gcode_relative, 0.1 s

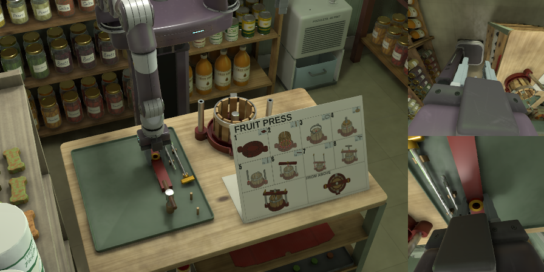R 456 -182 901, 0 0 -100, 0 -100 0, 34. L 92 411 1136, 0 -1 -100, 99 -14 0, 36. Base. Camera 1646 -447 2173, -68 25 -69, 34 94 1

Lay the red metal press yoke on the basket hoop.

T1 G91 G1 X-0.1 Y0.0 Z1.0 A0.0 B0.0 C0.0 S23.5
